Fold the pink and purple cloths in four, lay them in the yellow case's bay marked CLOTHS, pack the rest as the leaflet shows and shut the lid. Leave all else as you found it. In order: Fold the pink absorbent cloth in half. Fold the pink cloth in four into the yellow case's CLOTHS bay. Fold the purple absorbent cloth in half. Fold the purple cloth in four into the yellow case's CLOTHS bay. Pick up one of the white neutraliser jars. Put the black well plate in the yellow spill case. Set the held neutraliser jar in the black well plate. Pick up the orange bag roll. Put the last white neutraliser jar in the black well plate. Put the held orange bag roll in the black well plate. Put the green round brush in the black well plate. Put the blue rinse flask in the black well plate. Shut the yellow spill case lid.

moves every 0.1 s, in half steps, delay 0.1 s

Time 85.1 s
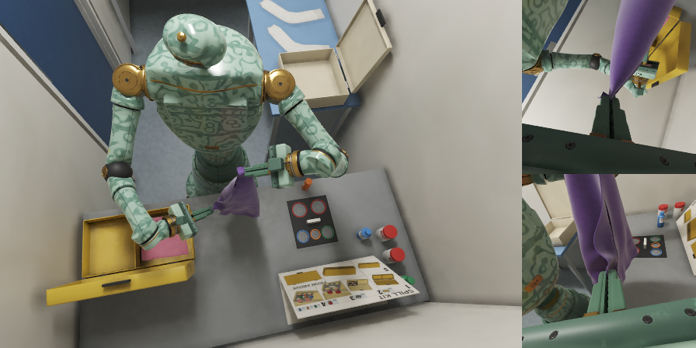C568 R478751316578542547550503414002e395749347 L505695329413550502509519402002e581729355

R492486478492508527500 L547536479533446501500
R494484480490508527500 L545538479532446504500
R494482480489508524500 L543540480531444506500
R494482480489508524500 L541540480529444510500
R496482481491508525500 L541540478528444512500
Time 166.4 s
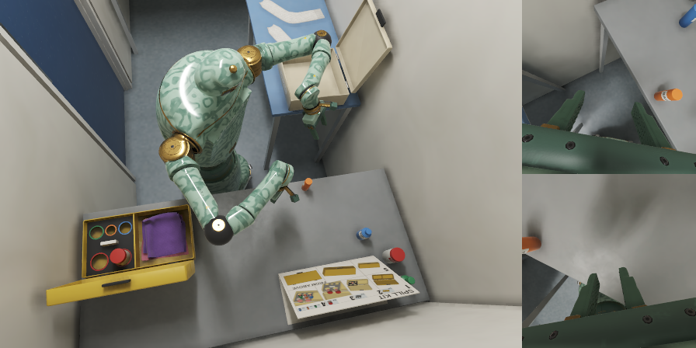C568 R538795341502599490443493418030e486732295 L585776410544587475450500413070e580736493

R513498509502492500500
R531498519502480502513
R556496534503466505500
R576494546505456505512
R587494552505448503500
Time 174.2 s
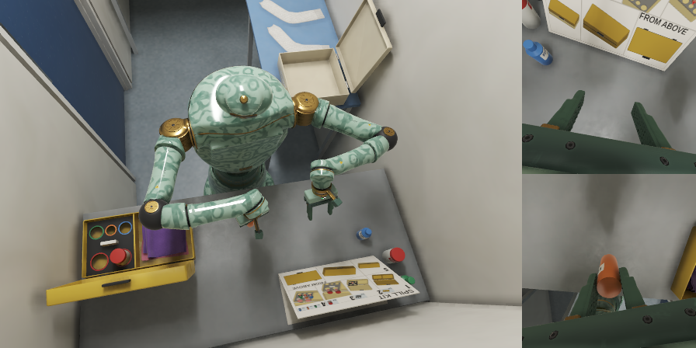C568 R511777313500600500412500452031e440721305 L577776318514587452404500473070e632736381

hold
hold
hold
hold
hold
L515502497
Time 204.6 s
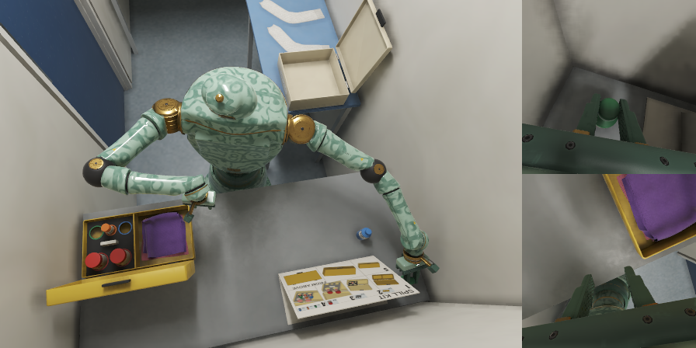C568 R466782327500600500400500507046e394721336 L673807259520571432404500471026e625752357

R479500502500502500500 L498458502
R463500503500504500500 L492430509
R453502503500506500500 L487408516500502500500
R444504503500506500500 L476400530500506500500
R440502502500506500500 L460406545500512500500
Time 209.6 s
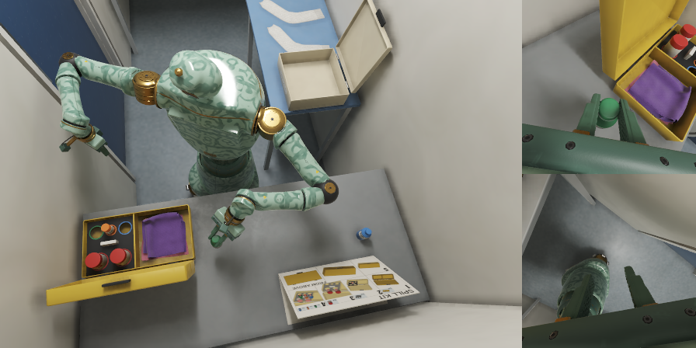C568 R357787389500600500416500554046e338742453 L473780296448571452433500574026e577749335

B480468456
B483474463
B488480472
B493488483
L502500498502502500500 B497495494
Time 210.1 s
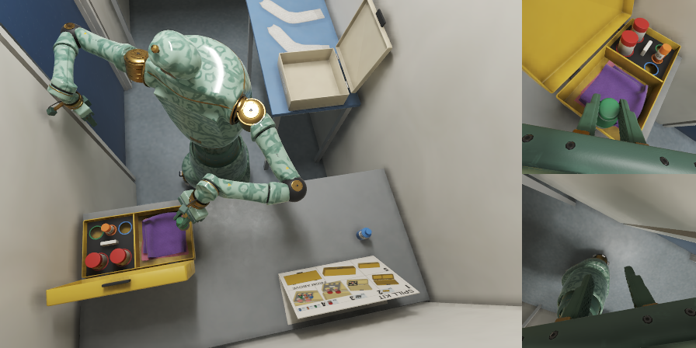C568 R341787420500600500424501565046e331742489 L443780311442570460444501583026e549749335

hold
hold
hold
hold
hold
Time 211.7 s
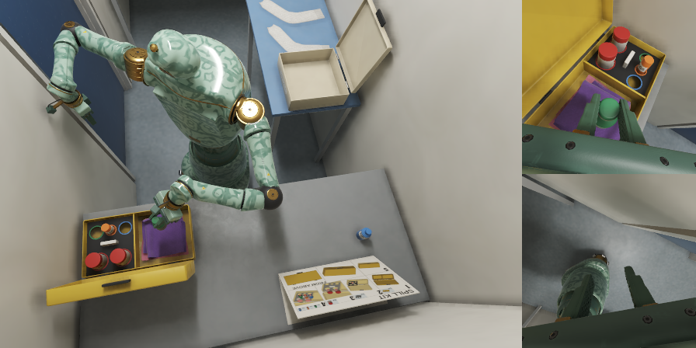C568 R341787421500600500424500565046e331742492 L419778310440571464448500586026e528750328

L383486495500506502500
L381486494498506502500
L383486493498506502500
L385486493500506502500
L383488495500506502500
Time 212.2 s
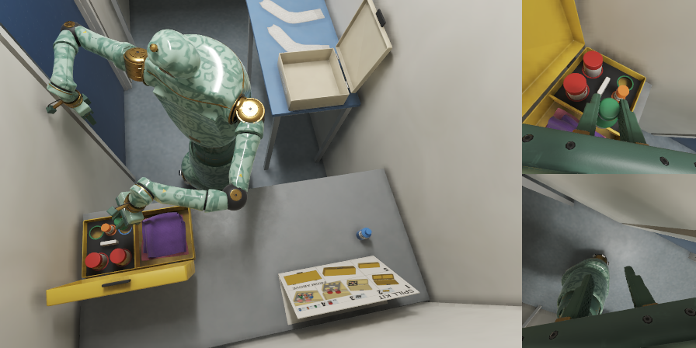C568 R341787421500600500424500565046e331742492 L387775308438571468454500589026e497749327

L385494493498506502500
L389504494498504502500
L407526495498504502500
L427548495
L456564495
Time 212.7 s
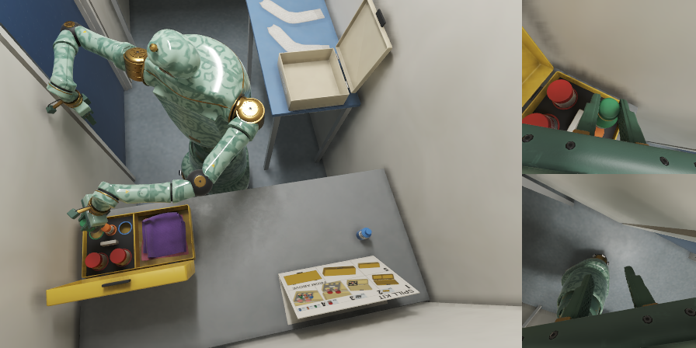C568 R341787421500600500424500565046e331742492 L359779307436571471458500591026e467747339

L480566498
L496556499e492520509
L502542500500502500500
L504528499
L502516500
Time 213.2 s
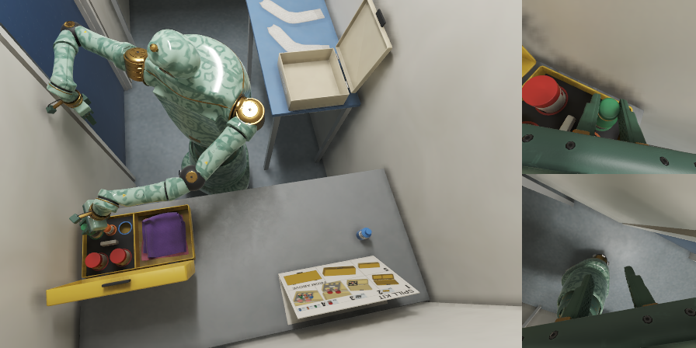C568 R341787421500600500424500565046e331742492 L355794307436571471458500591026e459753345

hold
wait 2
L500500500
L500502500
L498504502
L496504501
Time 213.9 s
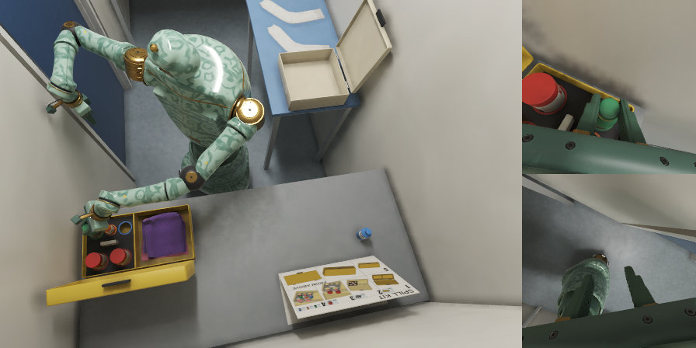C568 R341787421500600500424500565046e331742492 L355795306436571471459500591026e459754346

L496506501
L498510502
L500510502
L500510500
L500510500
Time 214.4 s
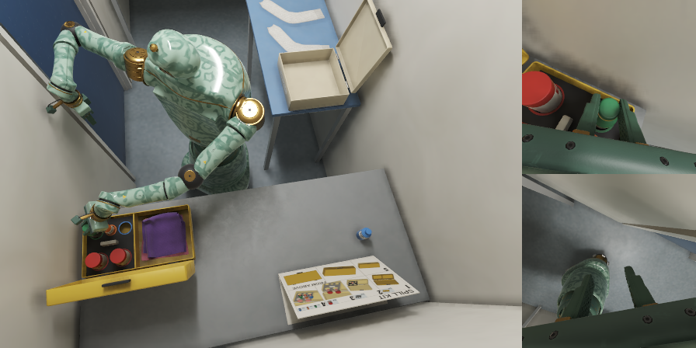C568 R341787421500600500424500565046e331742492 L354798307436571471459500591026e457755347

L500510500
L502508500
L502508500
L502510500
L500512502
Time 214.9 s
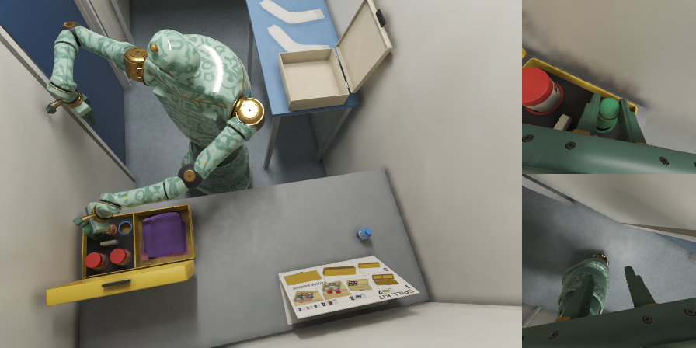C568 R341787421500600500424500565046e331742492 L354801306436571471459500591026e457757348

L500510500
L500510500
L502510502
L502510502
L502510500
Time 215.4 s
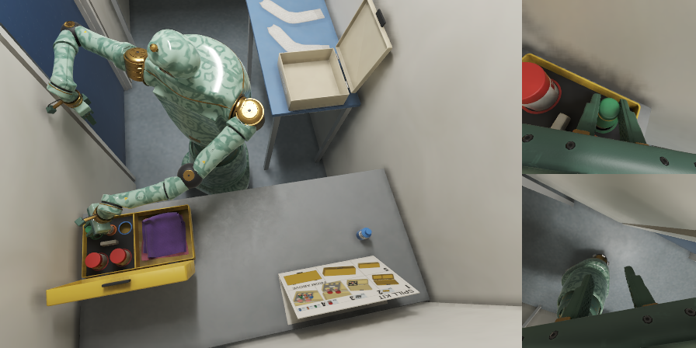C568 R341787421500600500424500565046e331742492 L354804307436571471459500591026e456758349

L500508500
hold
hold
L502498500500500500517
hold
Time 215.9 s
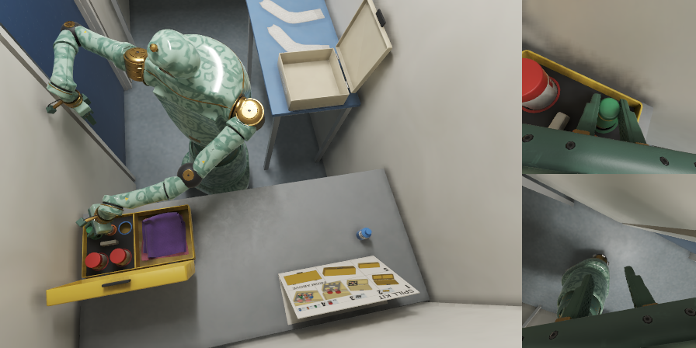C568 R341787421500600500424500565046e331742492 L354806306436571471458500591026e456759350

hold
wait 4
L500492500
L502482500
L514464501500498500500
L533448501502496500500
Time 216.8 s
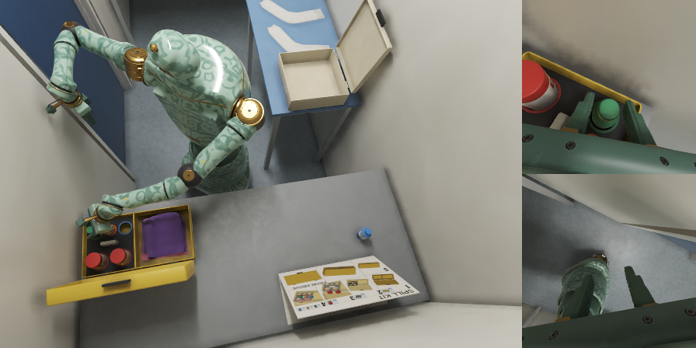C568 R341787421500600500424500565046e331742492 L354804306436571471458500591043e456758349

L563448501506494499500
L591456502511488498500e595486434
L612470502515484497500e608488438
L624484503519480496500e610492449
L628496502520478494500
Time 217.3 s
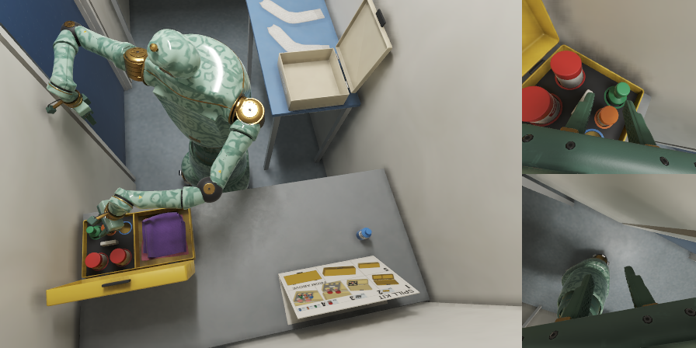C568 R341787421500600500424500565046e331742492 L372792307439573470451495587043e478755334

L628500502519478496500
L630502502519478496500
L630502502520478494500
L630500502518476493500
L628500504518476493500
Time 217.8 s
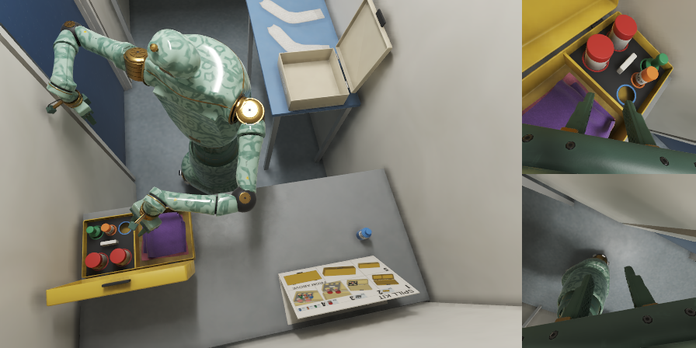C568 R341787421500600500424500565046e331742492 L407792307448580471434483573043e508754327

L630500504517476495500
L632500502515474495500
L632500502516474493500
L630500502516474493500
L628500502515474495500
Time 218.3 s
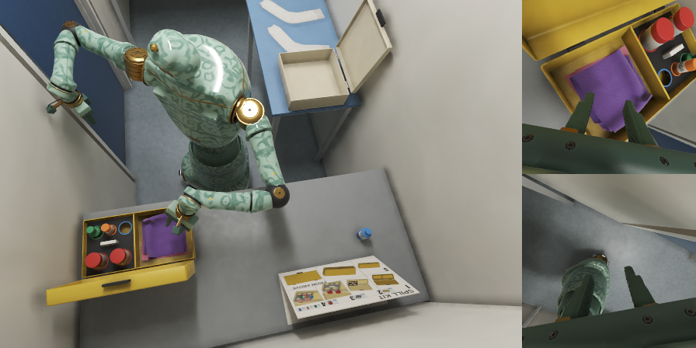C568 R341787421500600500424500565046e331742492 L441792307458586472418477553043e536750331

L628500504513474495500
L630500504513474495500
L630500502513474495503
L628498502513474495500
L630498502511474494500
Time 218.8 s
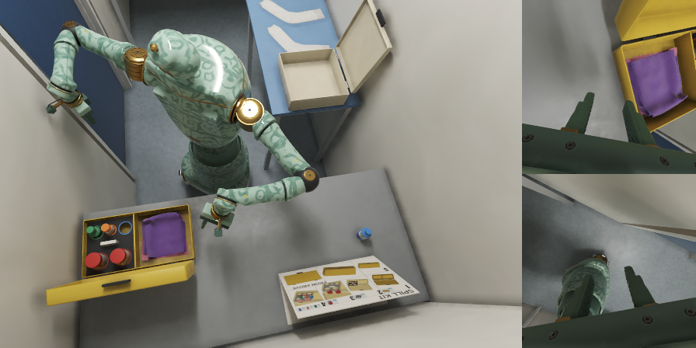C568 R341787421500600500424500565046e331742492 L476791307468591474407476529046e562745346

L630500504511474494500
L630500504511472494500
L630498502510472492500
L628498502510472492500
L630498502507472493500e533490570
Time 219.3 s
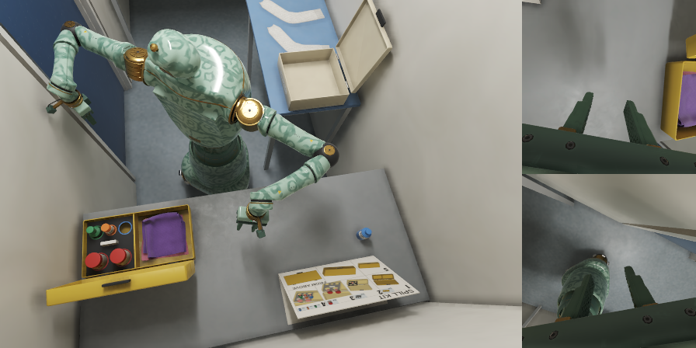C568 R341787421500600500424500565046e331742492 L510791308479595476402479503046e578739367

L628498502507472493500
L628498502507472493500
L628498504506472493500
L626498503506474493500
L626498501506474493500
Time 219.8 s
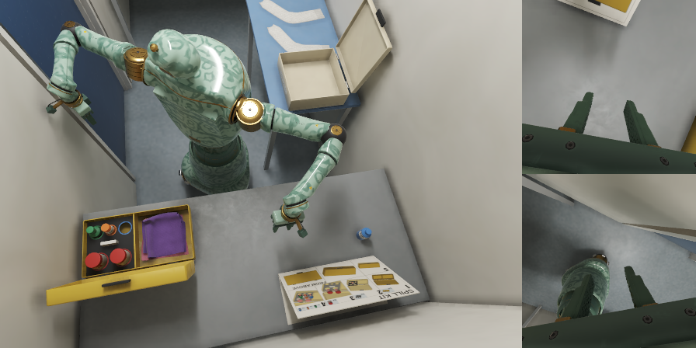C568 R341787421500600500424500565046e331742492 L545791308490597478404485476046e585736384

L626498501504472493500e506498530
L628498502502472492500e504500521
L626498503504472493500e502498513
L626496503502472492500e501500504
L626496501502472492500e500504500
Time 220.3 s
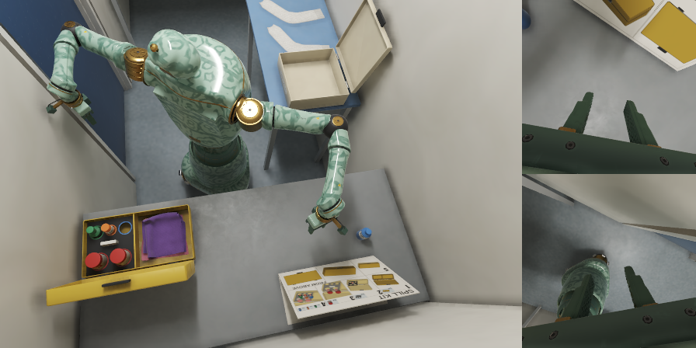C568 R341787421500600500424500565046e331742492 L577791308500598481411491454046e587734391

L630496502502472492500
L626498501500472490500
L625498499500472490500
L616496499498474491500
L602496500498478491500
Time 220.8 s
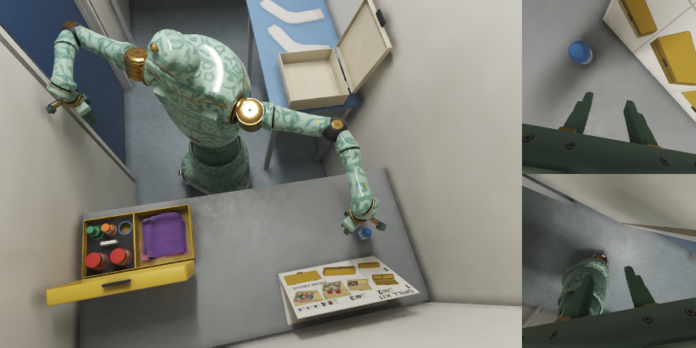C568 R341787421500600500424500565046e331742492 L614790309512598484428498431046e586735387

L582498500500482492500
L558498497499486494500
L535498497499492496500
L519498498498496498500
L509500498498498498500
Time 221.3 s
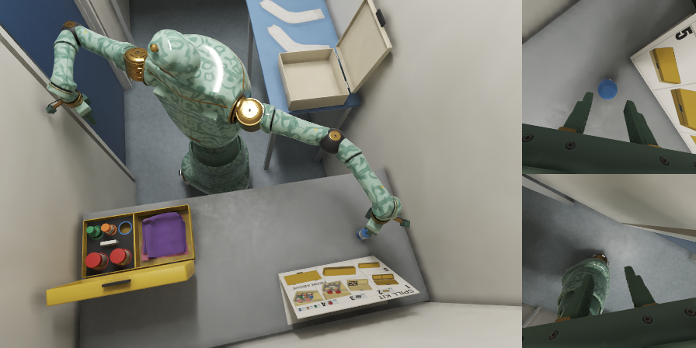C568 R341787421500600500424500565046e331742492 L634789309518597486439500421046e583737377

hold
hold
hold
hold
hold
L500510500
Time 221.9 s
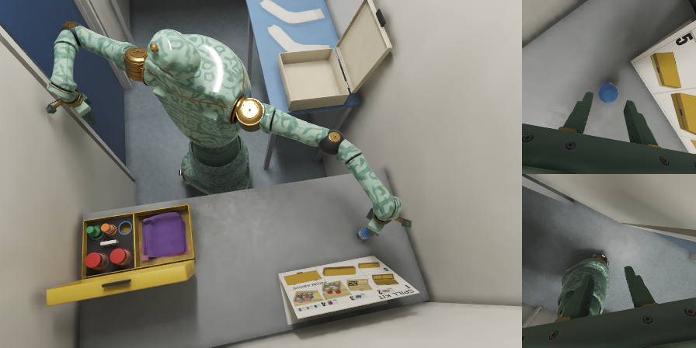C568 R341787421500600500424500565046e331742492 L635790309519597485440500420046e583737377

L500524498
L501540496
L501550496
L502548498
L502538498
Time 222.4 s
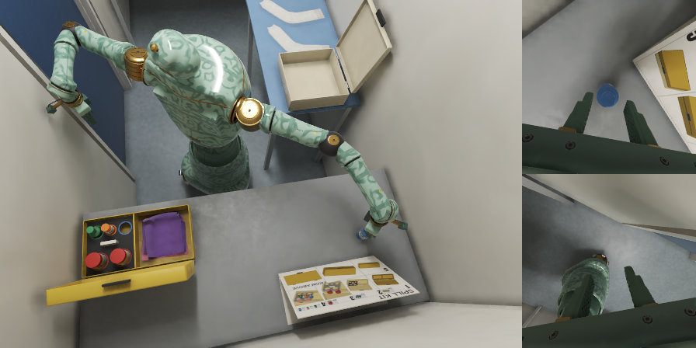C568 R341787421500600500424500565046e331742492 L635798308519597486440500420046e582738375

L500526498
L502518500500500500483
L502512502
L500508500
hold
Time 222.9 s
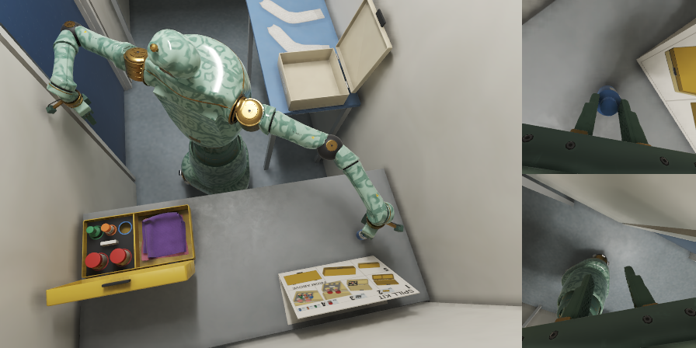C568 R341787421500600500424500565046e331742492 L636805308520597486440500420029e582739373

hold
L500498502500500500471
hold
hold
L500500500
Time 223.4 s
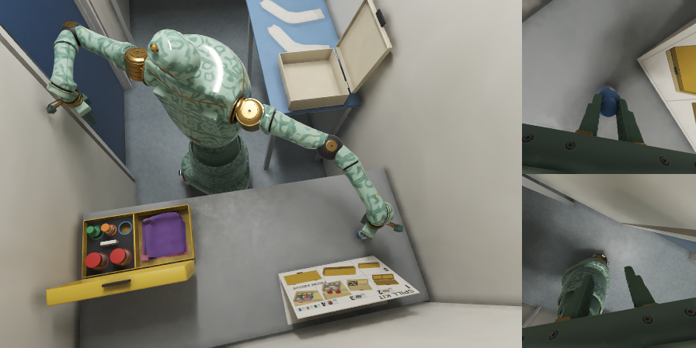C568 R341787421500600500424500565046e331742492 L636806308520597486440500420022e581740373

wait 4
L498480500
L492460500500502500500
L475436501500506500500e513490535
L453420501500512500500
L426426501500518500500
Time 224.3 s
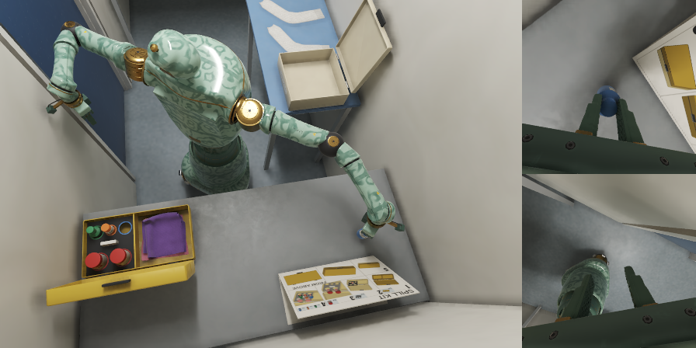C568 R341787421500600500424500565046e331742492 L633798308519597485438500422022e583738377

L400444502500524500500
L384468501500526502500
L375484501502526502500
L369494502502528502500e505496527
L367496502502528502500e503502517
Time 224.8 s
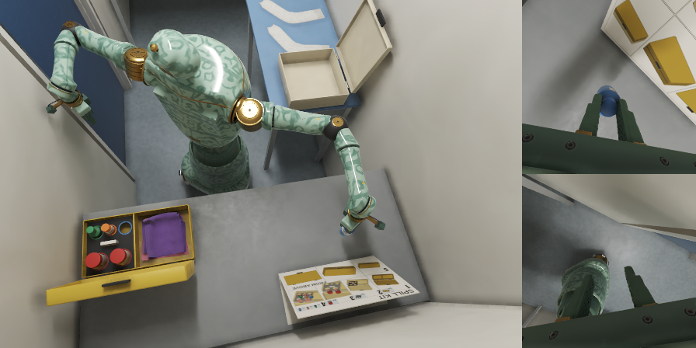C568 R341787421500600500424500565046e331742492 L607785308517597481423501436022e586733390

L367498502502526502500
L369500502502526502500
L367498502500528502500
L367496502500528502500e495504473
L369498502502526502500e492512458
